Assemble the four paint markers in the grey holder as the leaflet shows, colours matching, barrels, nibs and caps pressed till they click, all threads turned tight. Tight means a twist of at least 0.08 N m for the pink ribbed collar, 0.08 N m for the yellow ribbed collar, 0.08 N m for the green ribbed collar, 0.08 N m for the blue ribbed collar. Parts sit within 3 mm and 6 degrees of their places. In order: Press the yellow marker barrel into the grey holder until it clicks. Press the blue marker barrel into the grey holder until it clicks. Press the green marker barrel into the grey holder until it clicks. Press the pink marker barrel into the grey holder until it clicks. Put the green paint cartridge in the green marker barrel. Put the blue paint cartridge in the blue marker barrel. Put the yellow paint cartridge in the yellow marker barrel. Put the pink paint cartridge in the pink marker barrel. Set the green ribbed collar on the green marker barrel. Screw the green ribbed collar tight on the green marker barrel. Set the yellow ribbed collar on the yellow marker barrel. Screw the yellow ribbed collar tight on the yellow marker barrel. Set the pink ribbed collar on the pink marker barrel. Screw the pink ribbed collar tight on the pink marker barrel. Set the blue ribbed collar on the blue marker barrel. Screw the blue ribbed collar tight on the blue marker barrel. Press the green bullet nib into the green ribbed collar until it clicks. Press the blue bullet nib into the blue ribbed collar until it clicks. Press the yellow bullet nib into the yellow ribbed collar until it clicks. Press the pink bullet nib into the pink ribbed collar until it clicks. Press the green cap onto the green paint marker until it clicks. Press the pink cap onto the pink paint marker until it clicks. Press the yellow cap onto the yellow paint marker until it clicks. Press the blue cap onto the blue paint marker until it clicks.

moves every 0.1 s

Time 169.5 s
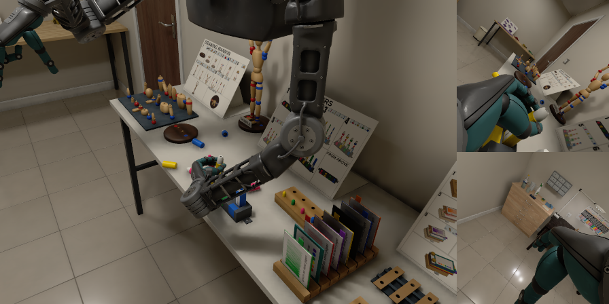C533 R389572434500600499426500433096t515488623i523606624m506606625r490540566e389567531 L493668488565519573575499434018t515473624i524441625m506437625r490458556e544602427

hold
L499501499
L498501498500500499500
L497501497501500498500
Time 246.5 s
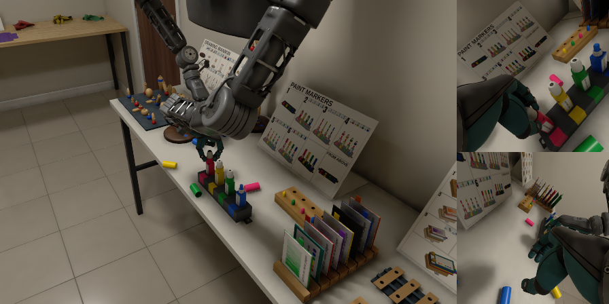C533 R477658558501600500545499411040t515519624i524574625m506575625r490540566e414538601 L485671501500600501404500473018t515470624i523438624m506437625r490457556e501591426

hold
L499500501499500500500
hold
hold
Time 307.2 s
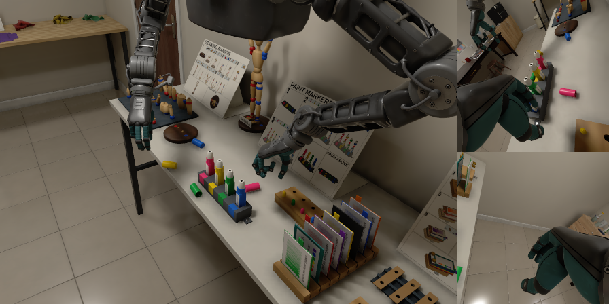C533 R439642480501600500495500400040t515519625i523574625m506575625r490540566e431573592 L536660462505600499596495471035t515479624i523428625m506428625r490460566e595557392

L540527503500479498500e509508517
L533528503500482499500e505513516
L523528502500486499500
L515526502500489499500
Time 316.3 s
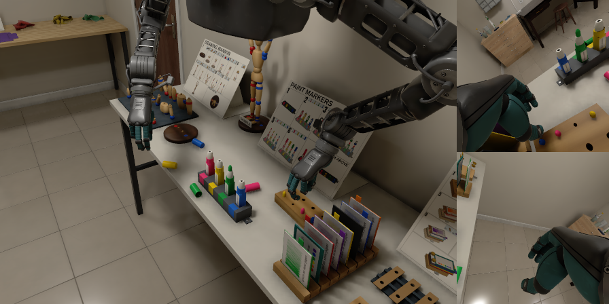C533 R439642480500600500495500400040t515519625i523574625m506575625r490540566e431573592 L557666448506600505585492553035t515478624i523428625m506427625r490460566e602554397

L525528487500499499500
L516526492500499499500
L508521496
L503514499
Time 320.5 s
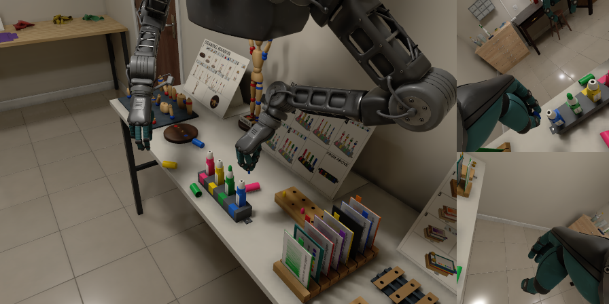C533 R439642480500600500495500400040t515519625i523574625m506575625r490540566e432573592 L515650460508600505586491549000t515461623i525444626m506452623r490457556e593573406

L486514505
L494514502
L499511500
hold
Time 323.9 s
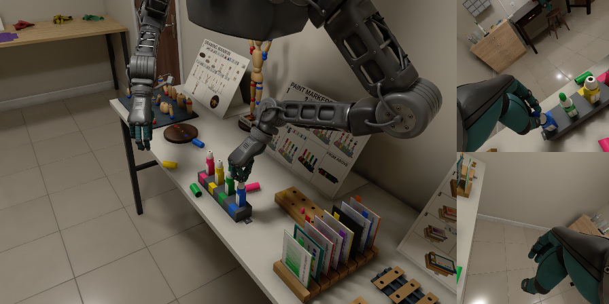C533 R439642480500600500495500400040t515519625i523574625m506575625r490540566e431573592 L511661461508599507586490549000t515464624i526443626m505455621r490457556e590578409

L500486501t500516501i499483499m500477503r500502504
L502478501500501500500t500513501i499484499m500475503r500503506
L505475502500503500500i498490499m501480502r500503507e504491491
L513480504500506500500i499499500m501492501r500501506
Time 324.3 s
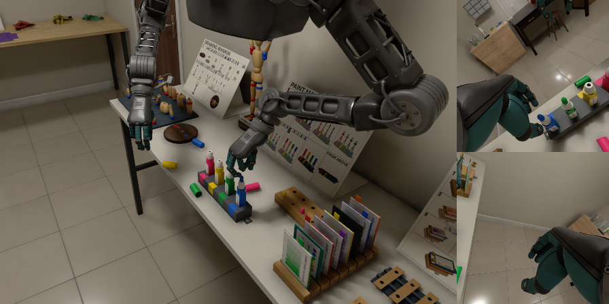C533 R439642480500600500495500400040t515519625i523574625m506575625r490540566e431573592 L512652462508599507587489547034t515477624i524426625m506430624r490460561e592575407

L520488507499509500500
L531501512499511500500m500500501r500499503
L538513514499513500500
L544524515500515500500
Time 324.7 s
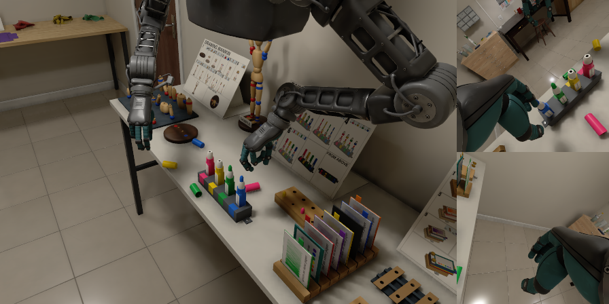C533 R439642480501600500495500400040t515519625i523574625m506575625r490540566e431573592 L525652466509600504594490533035t515478624i524428626m506428625r490460566e596569404

L546532516500516501500
L542537515500514501500
L535538513500512500500
L525535509500510500500e495510505
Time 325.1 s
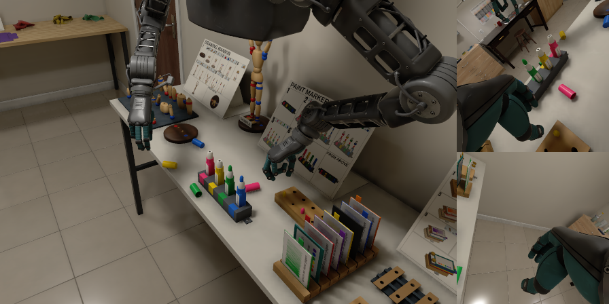C533 R439642480500600500495500400040t515519625i523574625m506575625r490540566e431573592 L543667472509600502599491512035t515478624i524428626m506428625r490460566e598567405

L516531505500507500500
L507523502500504500500
L502516501
L500508500
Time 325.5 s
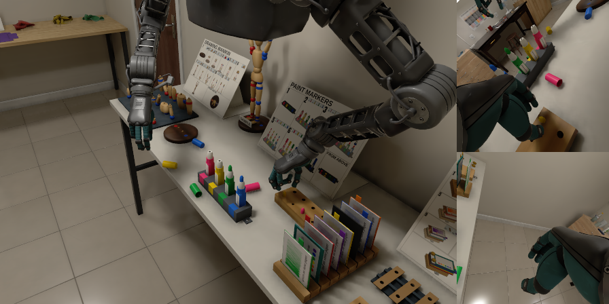C533 R439642480500600500495500400040t515519625i523574625m506575625r490540566e431573592 L548678473508600501600492505035t515478624i524428626m506428625r490460566e596572407

hold
L500500500
hold
Lt500495500i500505500m500505500
L500503500
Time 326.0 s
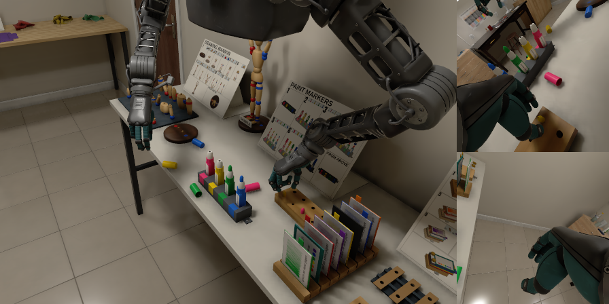C533 R439642480500600500495500400040t515519625i523574625m506575625r490540566e431573592 L548679473509600501600491505030t515476624i524431626m506431625r490460566e596572408

L500507500t500495500i500506500m500505500
L499510499t500495500i500506500m500505500
L499512499t500496500i500506500m500505500
L499511500t500496500i500506500m500505500
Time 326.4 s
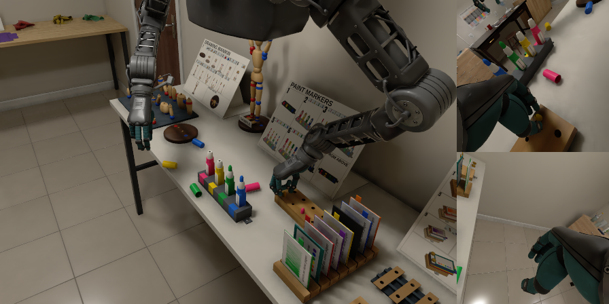C533 R439642480500600500495500400040t515519625i523574625m506575625r490540566e431573592 L547683473508600501600492505017t515470625i524438626m506437625r490460566e595574409

L500509500t500496500i500506500m500505500
Lt500495500i500506500m500505500
Lt499495500i500506500m500505500
L500500500t499495500i500506500m500505500
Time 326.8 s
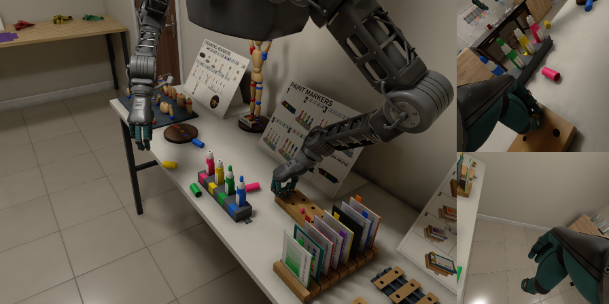C533 R439642480500600500495500400040t515519625i523574625m506575625r490540566e431573592 L547685473508600501600492505007t515465625i524444626m506443625r490460566e594575410

Lt500499500i500502500m500505500
Li499501499m500506500
Lt501492497i498506498m500502498r500500499
Lt501485495i498508497m500504497r500500497
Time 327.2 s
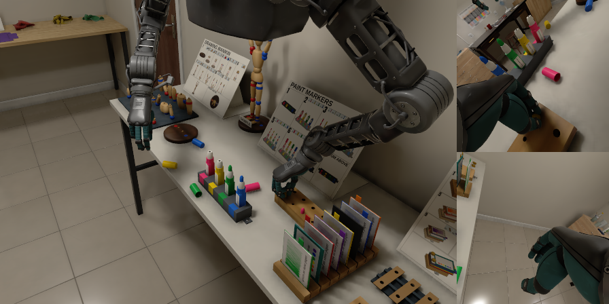C533 R439642480500600500495500400040t515519625i523574625m506575625r490540566e431573592 L547685473508600501600492505004t515465625i524446626m506445626r490460566e594575410

Lt501485495
Lt501487496i498508497m499505497r500500497
L500499500m499506497r500500497
L501494500
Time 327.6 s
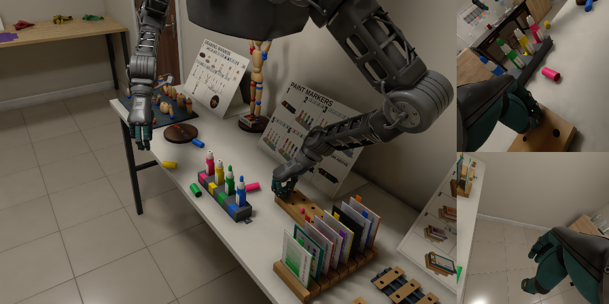C533 R439642480500600500495500400040t515519625i523574625m506575625r490540566e431573592 L547685473508600501600492505002t514463624i524446626m506445625r490459561e594575410

L500487500r500500497
L500480500
L497474501500499501500m500505498r500499497
L488469503500496501500
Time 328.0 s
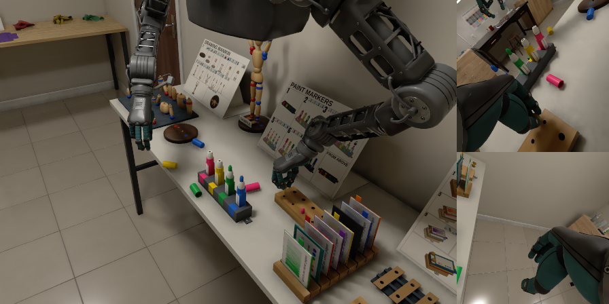C533 R439642480500600500495500400040t515519625i523574625m506575625r490540566e431573592 L546675473508600501600492506002t514463624i524446626m506445625r490459558e597571407

L477467506500494500500
L465466509500492499500r500499498e497505503
L456465512500490499500e493514510
L448467514500488500500e491522520
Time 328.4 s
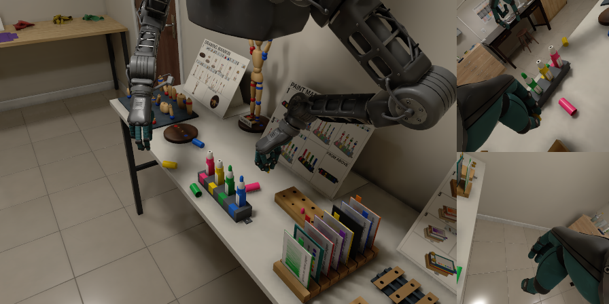C533 R439642480500600500495500400040t515519625i523574625m506575625r490540566e431573592 L530660478509600503598491520002t514463624i524446626m506445625r490458556e596573409

L445471515500488500500e487529528
L444476515500488500500e481532533
L445481514499488500500
L451488513500489500500
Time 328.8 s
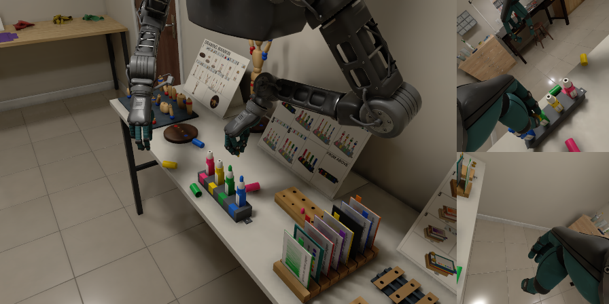C533 R439642480500600500495500400040t515519625i523574625m506575625r490540566e431573592 L506650484508600504592491537002t514463624i524446626m506445625r490458556e589586423

L459496511500491500500
L470505508500492500500
L480512505500494500500
L490514502500497500500
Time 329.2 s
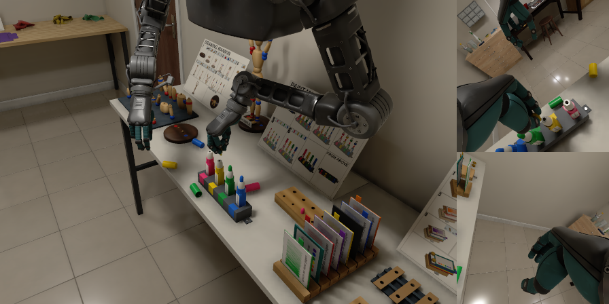C533 R439642480500600500495500400040t515519625i523574625m506575625r490540566e431573592 L494653488508600505588490547002t514463624i524446626m506445625r490458556e580593435

L497513501500499500500
L500508500
hold
hold
hold
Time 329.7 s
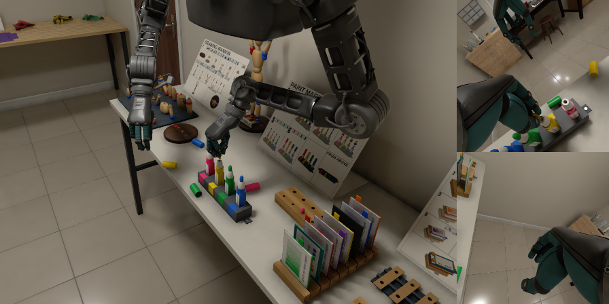C533 R439642480500600500495500400040t515519625i523574625m506575625r490540566e431573592 L494656488508600505588490547002t514463624i524446626m506445625r490458556e579594436

L500501500498500500500
L499503501496500500500
L499503502496500500500e494503503
L500503501496500500500
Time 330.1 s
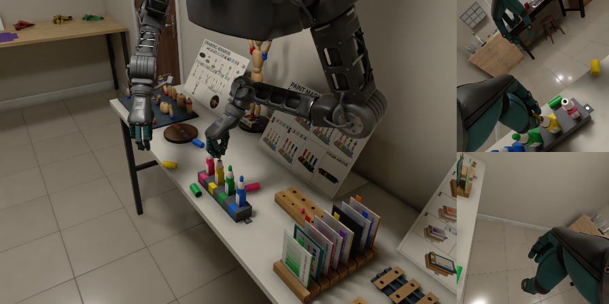C533 R439642480500600500495500400040t515519625i523574625m506575625r490540566e431573592 L493657488508600501588492547002t514463624i524446626m506445625r490458556e578595437

L500504499
L500505500499500500500
L500504500
L500504500
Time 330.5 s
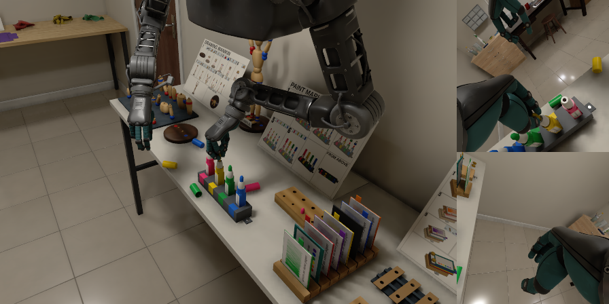C533 R439642480500600500495500400040t515519625i523574625m506575625r490540566e431573592 L493658488508600498588494548002t514463624i524446626m506445625r490458556e577595437

hold
hold
Lt503488496m499506497r500499500
hold
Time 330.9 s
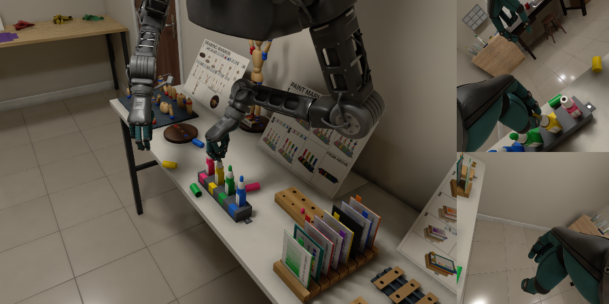C533 R439642480500600500495500400040t515519625i523574625m506575625r490540566e431573592 L493659488508600498588494548002t514463624i524446626m506445625r490457556e577595437

hold
L500502500
L500504500
L501505500
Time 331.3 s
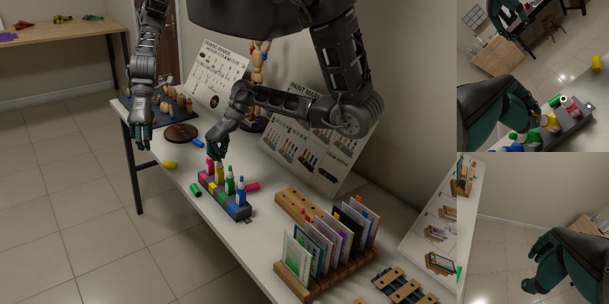C533 R439642480500600500495500400040t515519625i523574625m506575625r490540566e431573592 L494660488508600498588494548001t514463624i524446626m505446625r490457556e577595437

L501505500
L501506499t503487496i498509497
L502508499500500499500t503486495
L502509499t503484494i497510496m500505497
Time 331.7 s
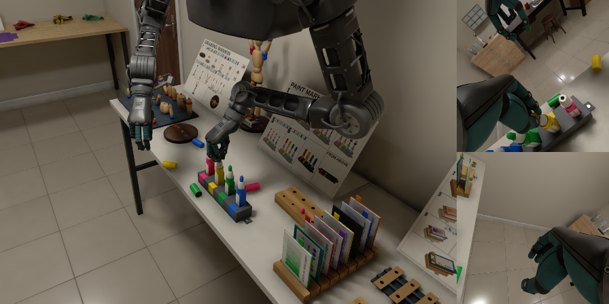C533 R439642480500600500495500400040t515519625i523574625m506575625r490540566e431573592 L494661488508600498588494548001t514463624i525448626m505447624r490457556e577595437

L502508499t503483494
L502507499
Lm501505498
hold
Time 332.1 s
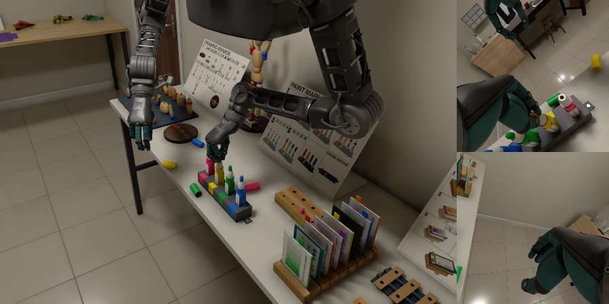C533 R439642480500600500495500400040t515519625i523574625m506575625r490540566e431573592 L494662488508600499588494548000t514463624i524447626m506447623r490457556e577595438

hold
L501504500t501491497i499505498m500502499
L500501500t499500500i500501500m499500500
L500501500500500500500t499502500i499498500m499498500
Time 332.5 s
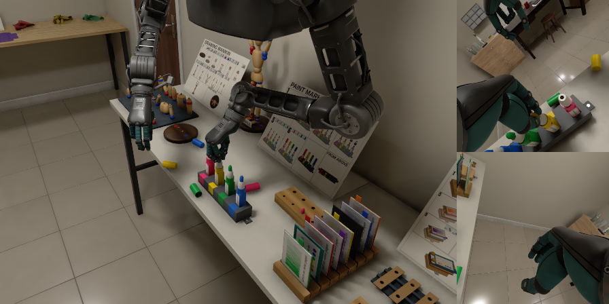C533 R439642480500600500495500400040t515519625i523574625m506575625r490540566e431573592 L493661488508600498588493548002t514464624i525447626m505446624r490457556e577596438

L500500500t500504500i500496500m500496500
L500495500t500510500i501484501m500488501r500501502
L500488500t501516500i500480499m501480501r500502506
L502480499t501511500i499485499m501486501r500503507
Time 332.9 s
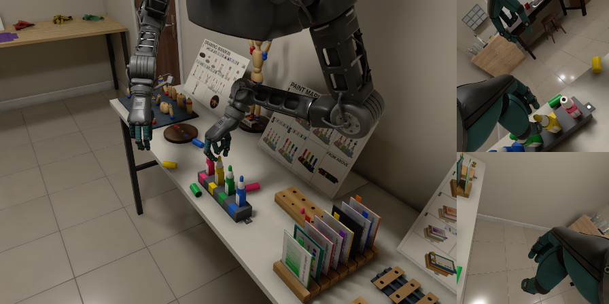C533 R439642480500600500495500400040t515519625i523574625m506575625r490540566e431573592 L494658488508600498588494548031t514476624i525430626m506430625r490459560e577595438

L505475498t501505500i499494499m501494501r500502506
L514478493501499500500i499500500r500501504e512493490
L524484488r500500503e518488481
L535491481501499500500e526481474
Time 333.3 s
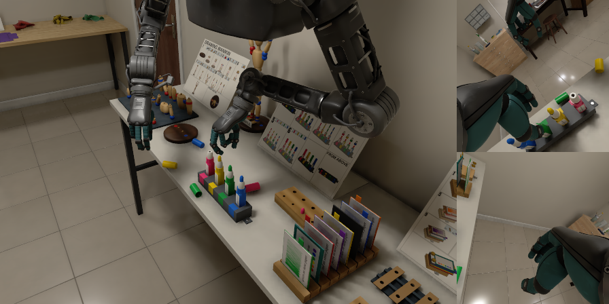C533 R439642480500600500495500400040t515519625i523574625m506575625r490540566e431573592 L501649484508600500587493548035t515478624i523428625m506428626r490460565e583592433

L544498477501498500500e530473468
L552507473501498500500e530467463
L556513471e528462461
L557518470501498500500e522461462
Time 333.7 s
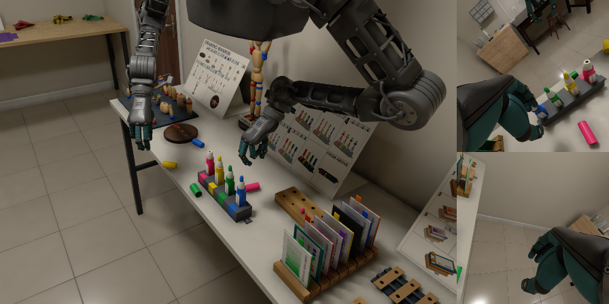C533 R439642480501600500495500400040t515519625i523574625m506575625r490540566e431573592 L524652472508600502586492550035t515478624i523428625m506428626r490460566e596578417

L557521471501498500500
L555525472501498500500
L553528473
L546529476501499500500
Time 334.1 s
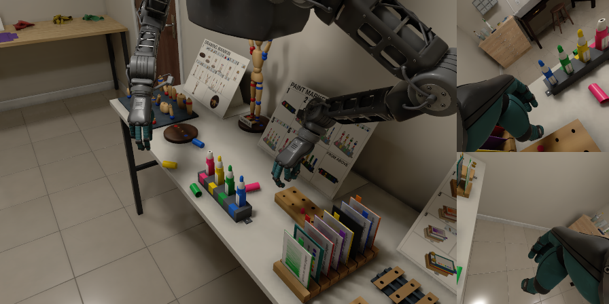C533 R439642480501600500495500400040t515519625i523574625m506575625r490540566e431573592 L548664460508600504585491552035t515478624i523428625m506428626r490460566e601563405

L538530480501499500500
L528529485501499500500
L518526490501499500500
L509521495
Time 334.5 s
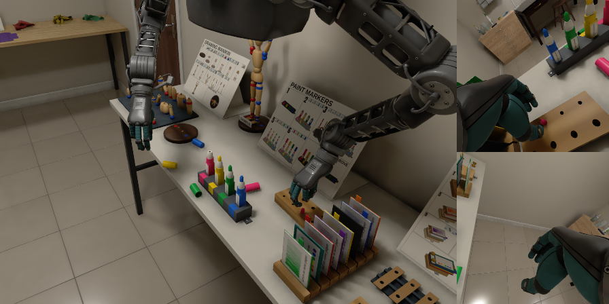C533 R439642480500600500495500400040t515519625i523574625m506575625r490540566e431573592 L559676454508600505584491553035t515478624i523428625m506428626r490460566e602562404

L502515499
L500508500
hold
hold
hold
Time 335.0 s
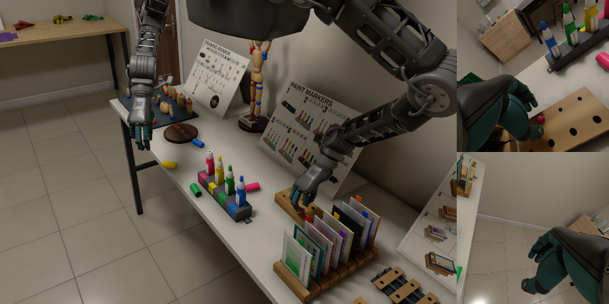C533 R439642480500600500495500400040t515519625i523574625m506575625r490540566e431573592 L559679454508600505584491553035t515478624i523428625m506428626r490460566e601564406

L500503500t500496500i500505500m500506500
L500507500
L500510500t500496500i500505500m500506500
L500511500t500496500i500505500m500506500
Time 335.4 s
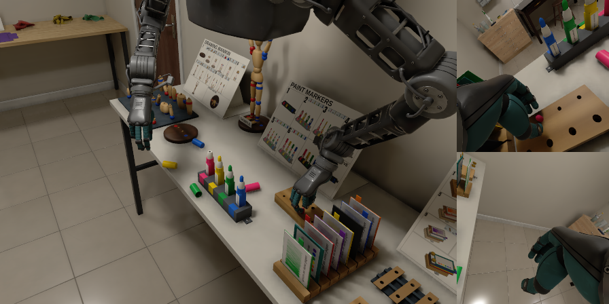C533 R439642480500600500495500400040t515519625i523574625m506575625r490540566e431573592 L559682454508600505584491553026t515475624i523433625m506434626r490460566e601565407

L500511500t500496500i500505500m500506500e495508502
L500509500t500496500i500505500m500506500
L500505499t500496500i500505500m500506500
Lt500496500i500505500m500506500
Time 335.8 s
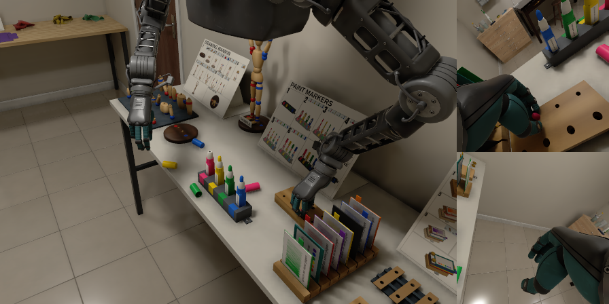C533 R439642480500600500495500400040t515519625i523574625m506575625r490540566e431573592 L559685453508600505584491553015t515470624i523439625m506442626r490460566e599568407

Lt500496500i500505500m500506499
Lt500496500i500505500m500506499
Lt500496500i500505500
Lt500499500i500503500m500501500
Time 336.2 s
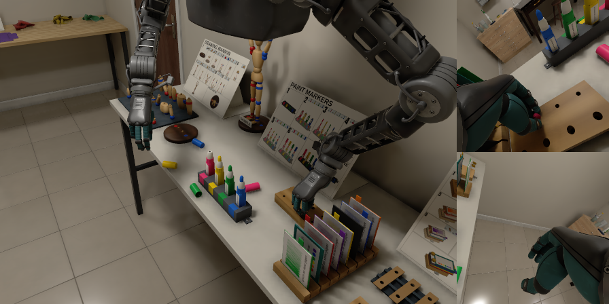C533 R439642480500600500495500400040t515519625i523574625m506575625r490540566e431573592 L559685453508600505584491553006t515467625i524444626m507448625r490460566e599568407

Lt500493498i499503499m499502499r500500499
Lt501487495i499506497m499505497r500500497
Lt501488496
L500499501t501489497i498508497m500505498r500500497
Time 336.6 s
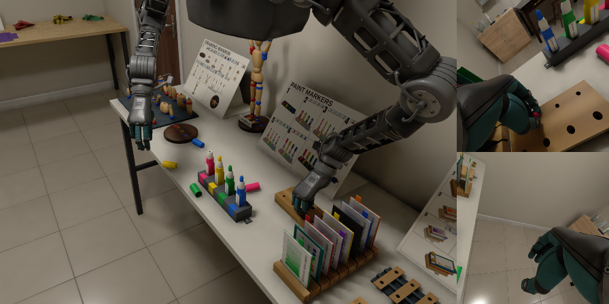C533 R439642480500600500495500400040t515519625i523574625m506575625r490540566e431573592 L559685453508600505584490553001t515463623i525443626m506450624r490460563e599568407

L500494501i497509497r500500497
L500487500i497510497m500501500
L499480500i498511496m500501500r500500497
L497476501
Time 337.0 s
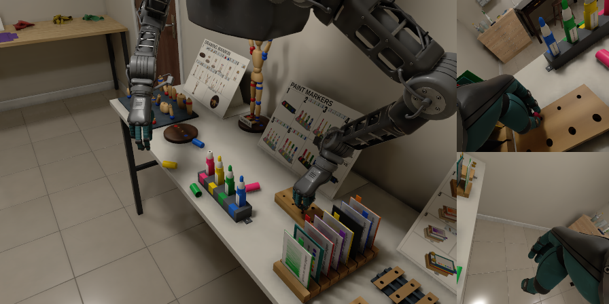C533 R439642480500600500495500400040t515519625i523574625m506575625r490540566e431573592 L559680454508600505584490553000t515463624i524443626m506452624r490460560e600565406

L489475506r500499497
L480474513
L469473520500501501500
L461473525t502490497r500499498
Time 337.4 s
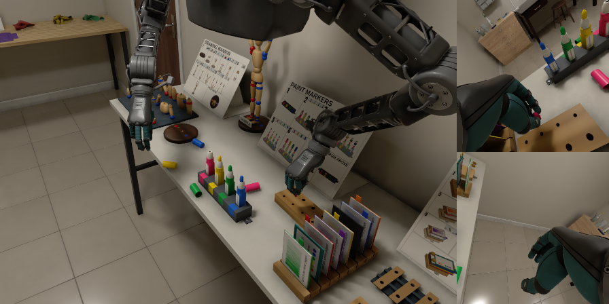C533 R439642480500600500495500400040t515519625i523574625m506575625r490540566e431573592 L551668459507600505584491553000t515463624i525444626m506452624r490459557e601563405

L453474529500501500500
L448475533e490529522
L446478534500502500500
L445480534
